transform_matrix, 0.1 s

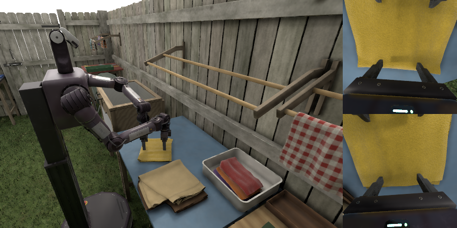R 550 -120 50, 0 0 -100, 49 87 0, 91. L 427 -53 51, 0 0 -100, -49 -87 0, 91. Base. Camera 105 -1081 811, 41 80 -44, 89 -47 -1
right matrix: -0.874 0.486 -0.002 0.550 0.486 0.874 0.001 -0.120 0.002 -0.001 -1.000 0.050; gripper: 0.091
left matrix: 0.872 -0.489 -0.002 0.427 -0.489 -0.872 0.002 -0.053 -0.003 -0.001 -1.000 0.051; gripper: 0.091
base: 0.000 0.000 0.000

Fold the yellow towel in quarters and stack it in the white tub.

right matrix: -0.875 0.484 0.003 0.551 0.484 0.875 -0.001 -0.119 -0.003 0.001 -1.000 0.034
left matrix: 0.877 -0.481 -0.003 0.428 -0.481 -0.877 0.002 -0.052 -0.004 0.000 -1.000 0.034
